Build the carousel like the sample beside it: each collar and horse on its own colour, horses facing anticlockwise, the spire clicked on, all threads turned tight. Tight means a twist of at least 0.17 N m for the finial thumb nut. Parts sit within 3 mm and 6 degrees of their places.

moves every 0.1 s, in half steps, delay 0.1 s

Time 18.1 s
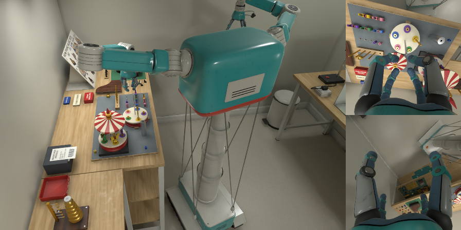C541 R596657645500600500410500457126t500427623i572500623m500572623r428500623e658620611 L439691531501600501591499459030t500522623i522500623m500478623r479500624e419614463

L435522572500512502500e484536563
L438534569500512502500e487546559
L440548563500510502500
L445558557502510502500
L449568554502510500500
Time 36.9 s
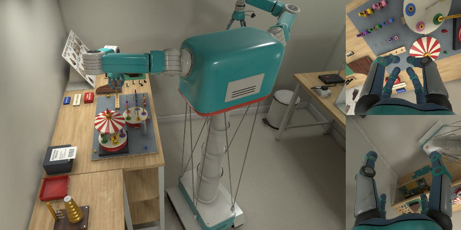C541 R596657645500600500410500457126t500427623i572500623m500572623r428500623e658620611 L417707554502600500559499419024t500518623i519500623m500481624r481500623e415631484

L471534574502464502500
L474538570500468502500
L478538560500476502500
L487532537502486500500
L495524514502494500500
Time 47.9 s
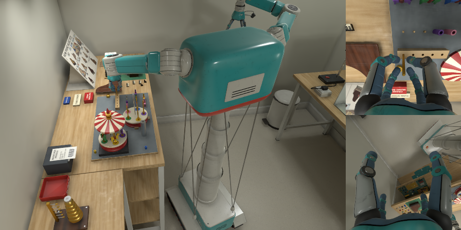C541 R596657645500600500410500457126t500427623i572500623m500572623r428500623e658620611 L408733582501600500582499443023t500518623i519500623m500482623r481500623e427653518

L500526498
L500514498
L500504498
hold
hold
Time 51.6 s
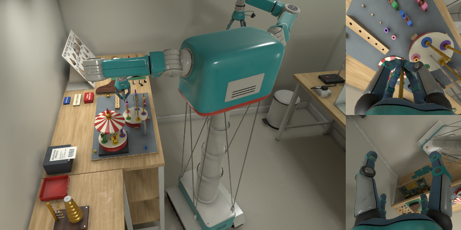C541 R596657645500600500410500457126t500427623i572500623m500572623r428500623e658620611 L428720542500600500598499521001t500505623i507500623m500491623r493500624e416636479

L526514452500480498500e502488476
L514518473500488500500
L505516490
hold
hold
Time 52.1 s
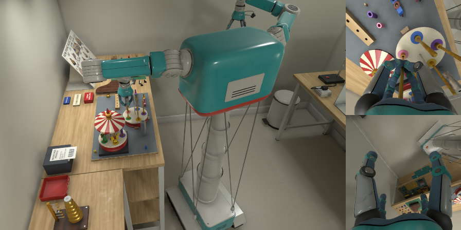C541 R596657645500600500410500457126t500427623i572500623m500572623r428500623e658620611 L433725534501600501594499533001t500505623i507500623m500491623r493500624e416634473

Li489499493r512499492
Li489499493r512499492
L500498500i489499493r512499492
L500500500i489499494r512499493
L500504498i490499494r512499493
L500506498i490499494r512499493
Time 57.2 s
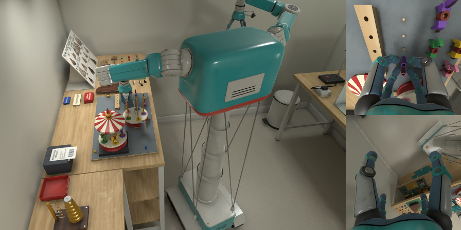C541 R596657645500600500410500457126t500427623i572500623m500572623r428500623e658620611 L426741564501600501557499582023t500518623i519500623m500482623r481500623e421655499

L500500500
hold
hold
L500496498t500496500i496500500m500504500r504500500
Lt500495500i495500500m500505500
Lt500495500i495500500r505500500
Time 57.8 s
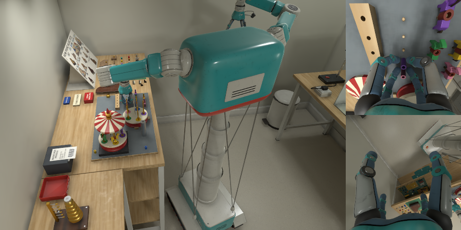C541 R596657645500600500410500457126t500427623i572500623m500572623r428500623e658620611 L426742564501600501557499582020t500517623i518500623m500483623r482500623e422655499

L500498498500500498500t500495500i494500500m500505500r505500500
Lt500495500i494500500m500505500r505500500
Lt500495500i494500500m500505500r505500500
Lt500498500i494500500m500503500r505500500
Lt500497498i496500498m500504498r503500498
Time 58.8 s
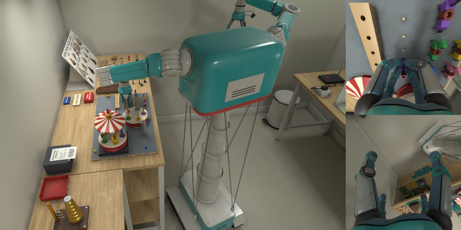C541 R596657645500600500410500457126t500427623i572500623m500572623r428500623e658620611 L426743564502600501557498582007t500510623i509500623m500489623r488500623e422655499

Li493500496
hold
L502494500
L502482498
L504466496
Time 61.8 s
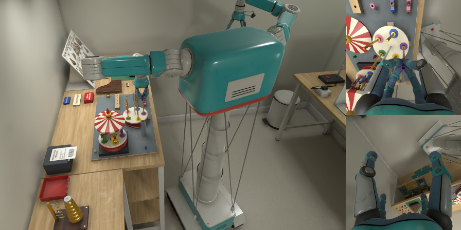C541 R596657645500600500410500457126t500427623i572500623m500572623r428500623e658620611 L456708531501600499557500582007t500510623i510500623m500489623r489500623e416631474

L502506498m498508496r508500496
L500504500m499508496
Lm499508496
L500500498m499508496
Lm499508496
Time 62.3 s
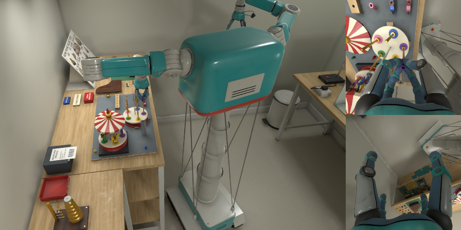C541 R596657645500600500410500457126t500427623i572500623m500572623r428500623e658620611 L456709531501600499557500582007t500510623i510500623m500489623r489500623e416633475

Li492500496m499508496
Lm499508496
L500510500m499508496
L500526500m499508496
L500540498m499508496
L500548498m499508496e501526508
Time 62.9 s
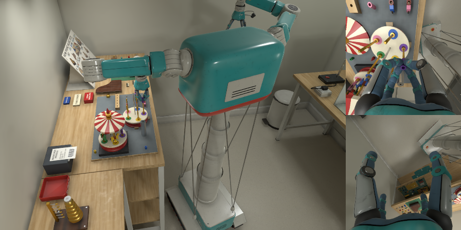C541 R596657645500600500410500457126t500427623i572500623m500572623r428500623e658620611 L456712531501600499557500582007t500510623i510500623m500489623r489500623e416635475

L500552500m499508496
L502552500m499508496
L502544498m499508496
L500532498m499508496
L500516498m499508496
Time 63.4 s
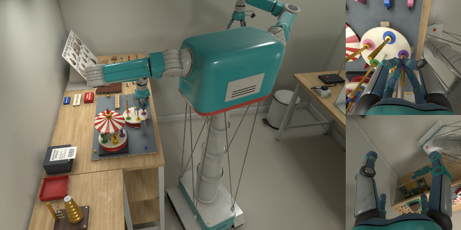C541 R596657645500600500410500457126t500427623i572500623m500572623r428500623e658620611 L456726531501600499557500582007t500510623i510500623m500489623r489500623e417643477

Lm499508496
Lm499508496
Lm499508496
Lm499508496
Lm499508496
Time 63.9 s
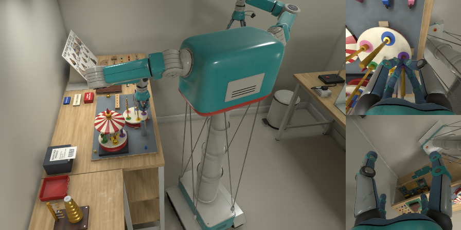C541 R596657645500600500410500457126t500427623i572500623m500572623r428500623e658620611 L456728531501600499557500582007t500510623i510500623m500489623r489500623e417645477

Lm499508496
Lm499508496
Lt500496498i494500497m499506497r506500497
Lt500498499i498500499m500502499r502500499
L500496500t500501500i501500500m500499500r499500500
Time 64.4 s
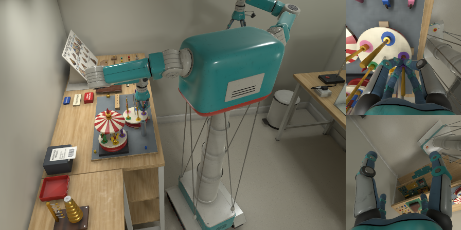C541 R596657645500600500410500457126t500427623i572500623m500572623r428500623e658620611 L456728531501600499557500582008t500510623i510500623m500489623r489500623e417645477

Lt500502500i502500500m500498500r498500500
L500498498t500504500i504500500m500497500r497500500
Lt500504500i505500500m500496500r496500500
L500494498t500509500i510500500m500491500r491500500
L500480500t500508500m500493500r493500500
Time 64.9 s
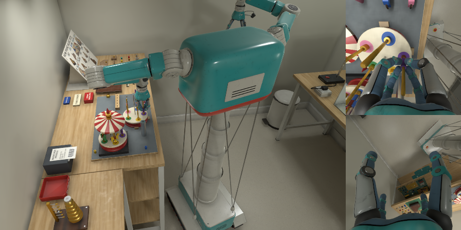C541 R596657645500600500410500457126t500427623i572500623m500572623r428500623e658620611 L456728531501600499557500582014t500514623i513500623m500486623r486500623e417645477

L502462500m500494500
L502434498r497500500
L502414500
L501414506
L501432516
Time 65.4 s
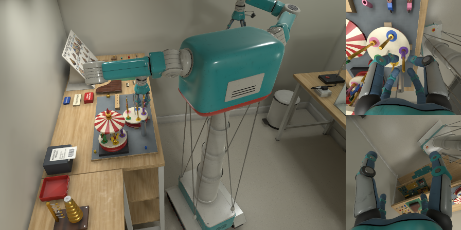C541 R596657645500600500410500457126t500427623i572500623m500572623r428500623e658620611 L456715531501600499557500582030t500522623i522500623m500478623r479500623e416636476

L492462545500504500500
L481494573500506500500
L466520585500506498500
L449538580500506500500e503530551
L434548564502508500500
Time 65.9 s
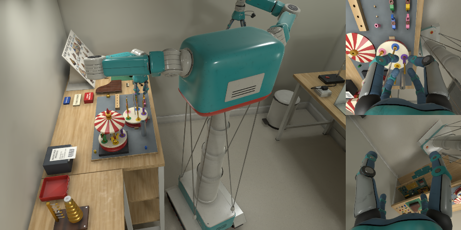C541 R596657645500600500410500457126t500427623i572500623m500572623r428500623e658620611 L452708545501600499560500580030t500522623i522500624m500478623r478500623e416637485

L426554545502508500500
L421562527502508500500
L424570513502508500500
L444572503502506502500
L464568499502504502500
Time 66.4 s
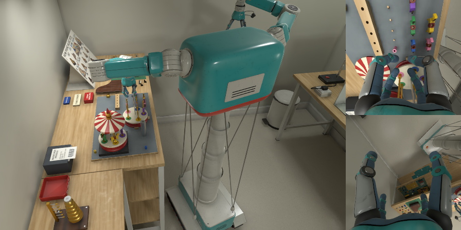C541 R596657645500600500410500457126t500427623i572500623m500572623r428500623e658620611 L432725557502600500565499576030t500522623i522500624m500478623r478500623e417645491

L482550498
L494530497
L500514498
hold
hold
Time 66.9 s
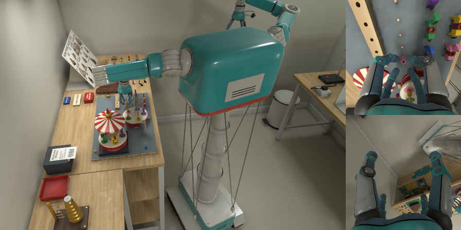C541 R596657645500600500410500457126t500427623i572500623m500572623r428500623e658620611 L427738557501600500567499575030t500522623i522500624m500478623r478500623e419651492

hold
L500508498t500495500i494500500m500505500r504500500
L500520498
L502520498t500495500i494500500m500505500r504500500
L502514498t500495500i494500499m500505500r505500500
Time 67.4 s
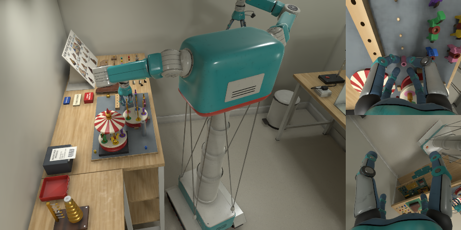C541 R596657645500600500410500457126t500427623i572500623m500572623r428500623e658620611 L427741557501600500567499575023t500518623i518500624m500482623r481500623e419652493

L500508498t500495500i494500499m500505500r505500500
Lt500495500i494500500m500505500r505500500
Lt500495500i495500500m500505500r505500500
Lt500495500i495500500m500505500r505500500
Lt500495500i494500500m500506500r505500500
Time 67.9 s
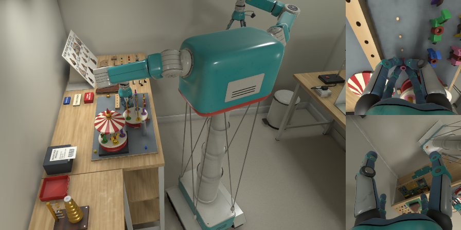C541 R596657645500600500410500457126t500427623i572500623m500572623r428500623e658620611 L427743557501600500567499575010t500511624i511500624m500487624r487500623e420654493

Lt500498499i497500499m500503499r502500499
Lt500495497i493500496m500508496r507500496
Lt500494496i491500494m500510494r509500495
L500494498
L502480498500502500500r508500496
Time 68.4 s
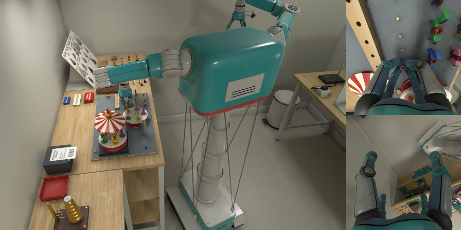C541 R596657645500600500410500457126t500427623i572500623m500572623r428500623e658620611 L427742557501600500567499575007t500510623i509500623m500489624r488500623e420654493

L503460494500506500500
L503432484502514500500
L507408472502524500500
L510400461500532500500
L512404455498536498500
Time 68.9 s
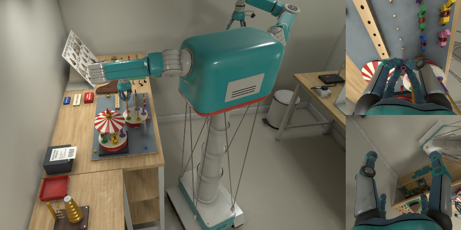C541 R596657645500600500410500457126t500427623i572500623m500572623r428500623e658620611 L428726553500600501576499565007t500510623i509500623m500489623r489500623e417645488

L512410451500538498500
L515418443500536500500
L516434437500530500500
L514458439498522500500
L510488459498514500500
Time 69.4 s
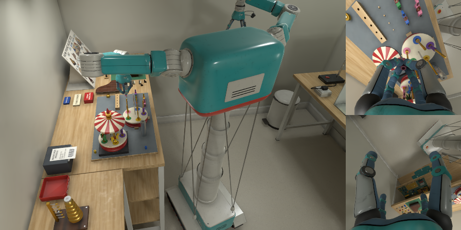C541 R596657645500600500410500457126t500427623i572500623m500572623r428500623e658620611 L431705538500600501593499538007t500510623i509500623m500489623r489500623e416626472

L504506480500506498500
L501510492500502498500
hold
hold
hold
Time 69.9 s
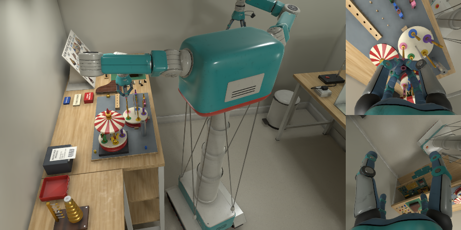C541 R596657645500600500410500457126t500427623i572500623m500572623r428500623e658620611 L432706534501600501594498533007t500510623i509500623m500489623r489500623e417623468

L500498500500500502500
L500500502498500504500
L500502500
L500504498
L502506498
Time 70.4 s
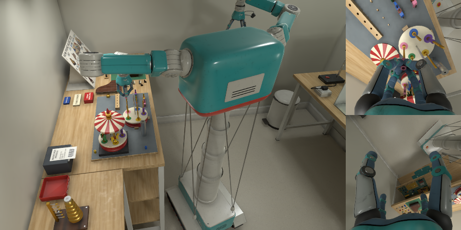C541 R596657645500600500410500457126t500427623i572500623m500572623r428500623e658620611 L432707534500600500594500533007t500510623i509500623m500489623r489500623e416624469

L502506498
L500506498
L500506498
L500504498
hold
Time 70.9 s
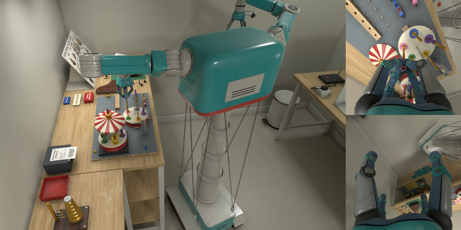C541 R596657645500600500410500457126t500427623i572500623m500572623r428500623e658620611 L432709534500600500594500533007t500510623i509500623m500489623r489500623e416626469

Li492501496m500508495r508501496
hold
hold
L500512500
L500528500
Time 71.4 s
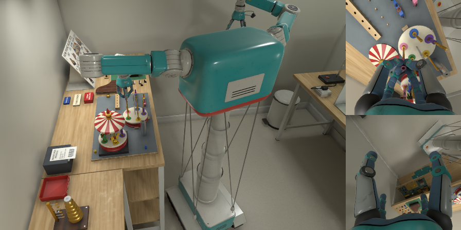C541 R596657645500600500410500457126t500427623i572500623m500572623r428500623e658620611 L432710534500600500594500533007t500510623i509500623m500489623r489500623e416626469

L502542498
L500548498e499526516
L500552500t500494496i492501496m500508496r507501496
L500550500i492501496r507501496
L502544498i492501496r507501496
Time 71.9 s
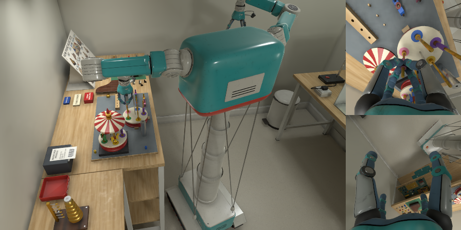C541 R596657645500600500410500457126t500427623i572500623m500572623r428500623e658620611 L432723534500600500594500533007t500510623i509500623m500489623r489500623e416632472

L500532498t500494497i492501496r507501496
L500516498i492501495r507501496
Li492501495r507501496
Li492501496r507501497
Li492501496r507501497
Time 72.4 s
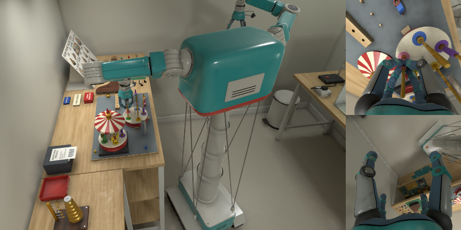C541 R596657645500600500410500457126t500427623i572500623m500572623r428500623e658620611 L432729534500600500594500533007t500510623i509500623m500489623r489500622e416637474

Li492501496r507501497
Lt500497498i496501498m500504498r504501498
L500496500t500499500i499500500m500501500r501500500
Lt500501500i501500500m500499500r499500500
Lt500503500i503500500m500497500r497500500
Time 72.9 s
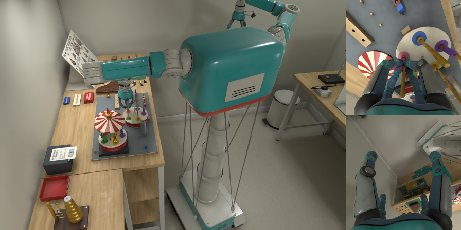C541 R596657645500600500410500457126t500427623i572500623m500572623r428500623e658620611 L432729534500600500594500533009t500510623i510500623m500488623r488500623e416637474

Lt500504499i504500499m500496499r496500499
Lt500508500i508500500m500493500r492500500
L502490498t500509500i510500500m500492500r492500500
L502478498r494500501
L500458498
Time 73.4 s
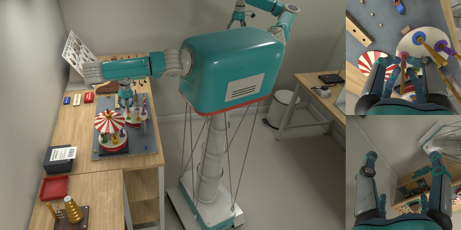C541 R596657645500600500410500457126t500427623i572500623m500572623r428500623e658620611 L432727534500600500594500533024t500519623i518500623m500481623r481500622e416637474

L500432498
L500418500
L502424500
L495444491500498500500
L478470478498494500500
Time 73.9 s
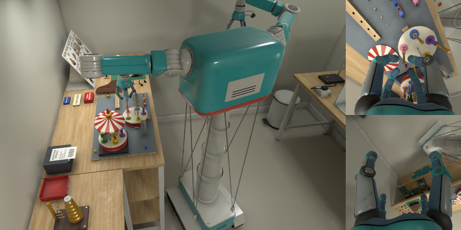C541 R596657645500600500410500457126t500427623i572500623m500572623r428500623e658620611 L432710534500600500594500533029t500521623i521500623m500479623r479500623e416627470

L461496464500488500500
L446524449500482498500
L439542442500476498500
L435550442500474500500
L437554442502472500500
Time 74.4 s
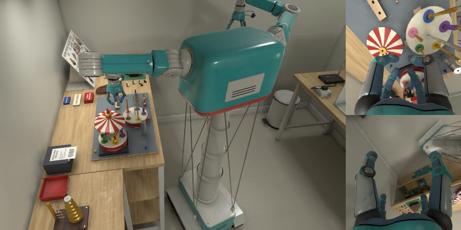C541 R596657645500600500410500457126t500427623i572500623m500572623r428500623e658620611 L421713524501600499589500545029t500521623i521500623m500479623r479500623e418621462

L441558442502470500500
L443560445500472500500
L444562449500474500500
L450558453500478500500
L459552460500484500500
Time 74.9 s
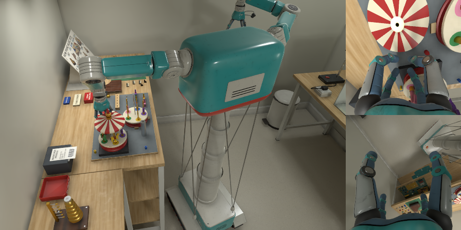C541 R596657645500600500410500457126t500427623i572500623m500572623r428500623e658620611 L403732508501600500573499569029t500521623i522500623m500479623r479500623e419625459

L470542473502488500500
L483530484
L495516493500498502500
L500506498
hold
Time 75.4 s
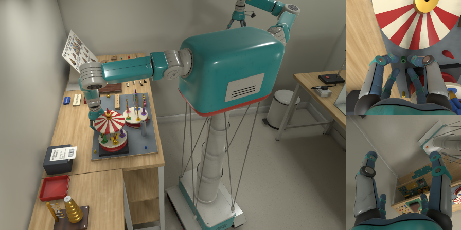C541 R596657645500600500410500457126t500427623i572500623m500572623r428500623e658620611 L398741503501600501567499574029t500521623i522500623m500479623r479500623e418632460

hold
L500508500t500497500i497500500m500503500r503500500
L500518500t500495500i495500500m500504500r505500500e497514512
L500520498m500504500
L500514500t500495500i495500500m500505500r505500500
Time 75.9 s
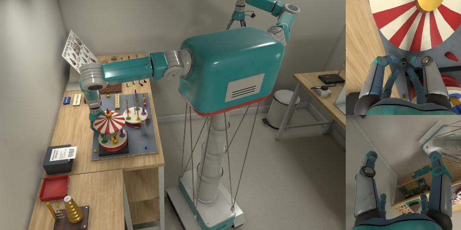C541 R596657645500600500410500457126t500427623i572500623m500572623r428500623e658620611 L397744503501600500567499574024t500518623i519500623m500481623r481500623e418634461

Lt500496500i495500500m500505500r505500500
Lt500496500i495500500r505500500
Lt500495500i495500500m500505500r505500500
Lt500495500i495500500m500505500r505500500
Lt500495500i495500500m500505500r506500500
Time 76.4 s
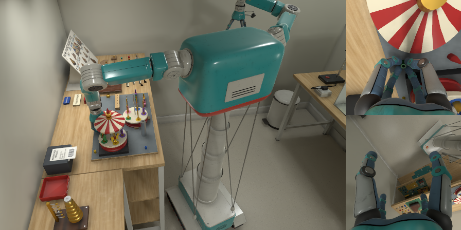C541 R596657645500600500410500457126t500427623i572500623m500572623r428500623e658620611 L398745503501600501567499574012t500512623i512500623m500487623r488500623e418635462

Li494500500m500505500r506500500
Lt500497498i495500497m500505497r505500497
Lt500494496i490500494m500509494r509500494
L502498498500498500500
L504484500500496500500t500495497i492500495
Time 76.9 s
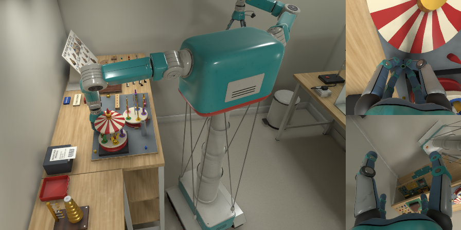C541 R596657645500600500410500457126t500427623i572500623m500572623r428500623e658620611 L398745503501600501567499574007t500510623i510500623m500489623r490500623e418635462

L508466503500494500500m500508496
L523442510500484500500
L539424516500474500500m500507497
L545420518500468500500
L549426518500466500500
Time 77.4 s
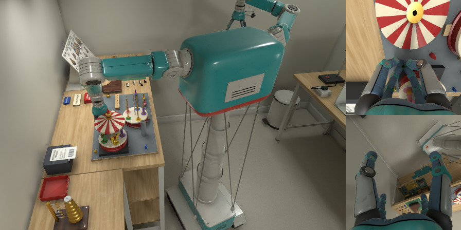C541 R596657645500600500410500457126t500427623i572500623m500572623r428500623e658620611 L403732506501600501555499583007t500510623i510500623m500489623r490500623e419626459

L550434521500464500500
L550438523500464500500
L552444523500464498500
L556446525500464498500
L562448526500464500500
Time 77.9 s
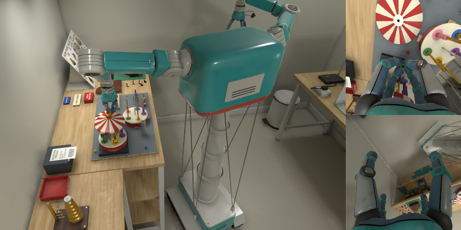C541 R596657645500600500410500457126t500427623i572500623m500572623r428500623e658620611 L417715512501600500525499597007t500510623i510500623m500489623r490500623e421615456

L568454528500466500500
L566468528500472500500
L560484526500478500500
L539500516500486500500
L518512506500494498500
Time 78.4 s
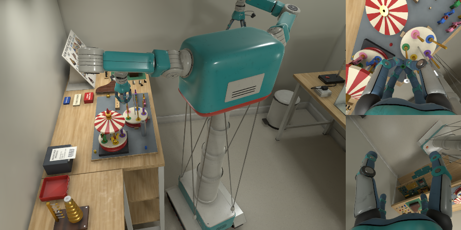C541 R596657645500600500410500457126t500427623i572500623m500572623r428500623e658620611 L434707519501600500499500600007t500510623i510500623m500489623r490500623e421614458

L506510501
hold
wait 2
L500500500
L500502500
L500504500
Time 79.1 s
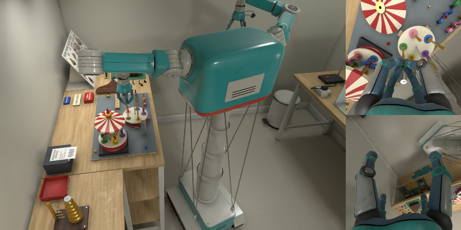C541 R596657645500600500410500457126t500427623i572500623m500572623r428500623e658620611 L435709519501600501498499600007t500510623i510500623m500489623r490500623e420617459

L500506500
L500506500
L500506498
L500506498
L500506498
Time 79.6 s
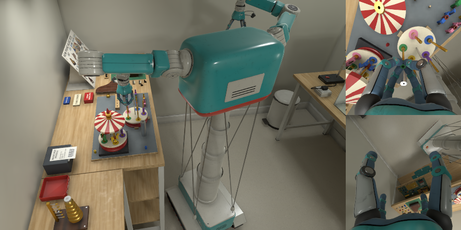C541 R596657645500600500410500457126t500427623i572500623m500572623r428500623e658620611 L435711520501600501498500600007t500510623i510500623m500489623r490500623e419618459

hold
hold
hold
L502512500
L502528500
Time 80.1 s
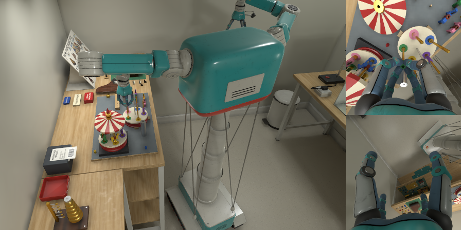C541 R596657645500600500410500457126t500427623i572500623m500572623r428500623e658620611 L435712520501600501498499600007t500510623i510500623m500489623r490500623e419619460

L500540500
L500548498
L500552498e494536518
L500550498
L500542500
